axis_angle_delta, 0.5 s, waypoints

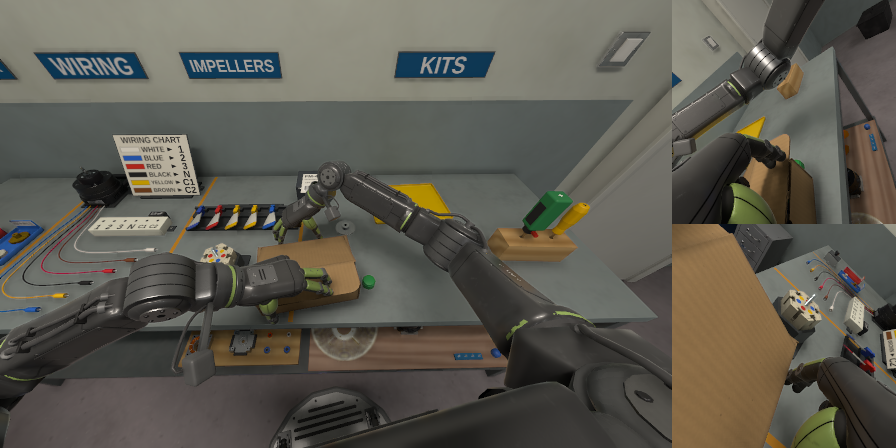R 529 -2 73, 0 -1 -100, 6 100 -1, 96, tips 15 -11 123, 24 104 125, 6 104 125, -10 41 66, -21 39 60. L 298 10 159, 7 -24 -97, -24 94 -25, 96, tips 15 10 123, 24 -104 125, 7 -104 125, -10 -40 66, -21 -39 59. Base. Head -12 46. Camera 102 -16 568, 68 -14 -72, -21 -98 0

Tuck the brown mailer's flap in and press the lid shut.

right position: 0.0 0.0 0.0; gripper: 9.6; thumb: 0.0 0.0 0.0; index: 0.0 0.0 0.0; middle: 0.0 0.0 0.0; little: -0.1 0.0 0.0
left position: 1.9 0.1 0.0; rotation: -0.80 -0.17 -0.58 3.7; thumb: 0.0 0.0 0.0; index: 0.0 0.0 0.0; middle: 0.0 0.0 0.0; ring: 0.0 0.0 0.0; little: 0.0 0.0 0.0
base: 0.0 0.0 0.0
